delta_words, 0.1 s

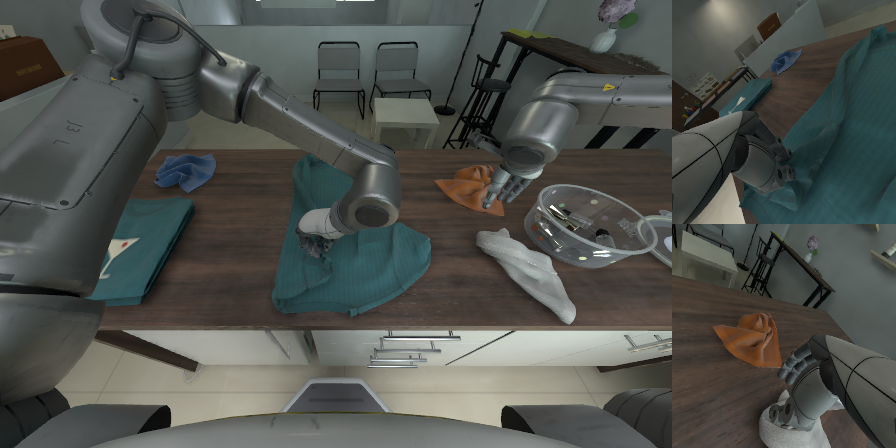R 395 384 422, 0 100 0, 79 1 62, 40, tips 14 23 134, 25 78 135, 6 79 135, -11 79 131. L -35 438 311, 0 100 0, 93 0 -36, 0, tips 17 -41 134, 26 -54 136, 6 -54 135, -11 -51 131. Base. Head 0 49. Camera 1377, 0 75 66, 100 0 0

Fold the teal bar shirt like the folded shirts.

R right 0 tipaway 0 open 1t500500500m500500500r500500500 L left 25 up 20 tipaway 0t505459478i492524487m499513493r500500500 B500500500 E500500
